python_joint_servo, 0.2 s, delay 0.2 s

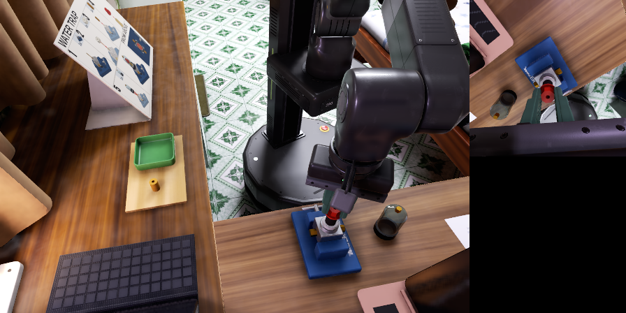R joints 33 49 55 0 76 -166, 553 -403 884, 0 0 -100, -73 -68 0, 18. Torso joints 347. Camera 730 -655 1335, -61 26 -75, 46 89 -6
arm.servo_j([0.580, 0.864, 0.955, -0.005, 1.320, -2.904])
arm.gripper.move(0.018)
torso.move(0.347)

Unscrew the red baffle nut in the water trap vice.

arm.servo_j([0.580, 0.865, 0.953, -0.005, 1.322, -2.904])
arm.gripper.move(0.034)
